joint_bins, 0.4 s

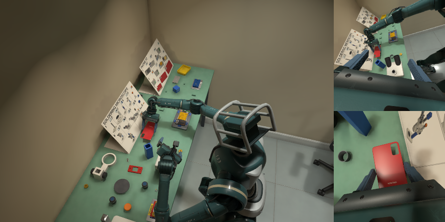R joints 74 28 -68 36 -79 84 -86, 625 -239 54, 1 52 -86, 100 -2 0, 78. L joints 66 36 -22 124 -80 86 -34, 366 61 372, 17 -84 -52, -85 15 -51, 110. Torso joints 330. Base. Camera 131 756 1451, 23 -63 -74, -95 -31 -3

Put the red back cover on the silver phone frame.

127 133 128 135 128 128 131 168 128 128 128 128 128 128 128 255 128 128 128 128
